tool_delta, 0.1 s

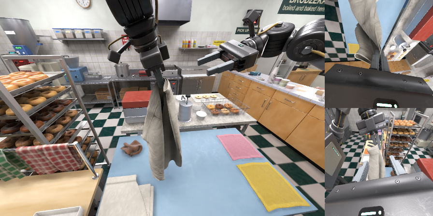R 140 68 367, -94 33 -10, -19 -25 95, 59. L -4 116 349, 28 89 35, -18 -31 93, 3. Base. Head -12 32. Camera 1661, 0 52 85, 100 0 0

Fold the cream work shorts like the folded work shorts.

R500500499500500500500 L499500499500500499497 B500500500 E500500
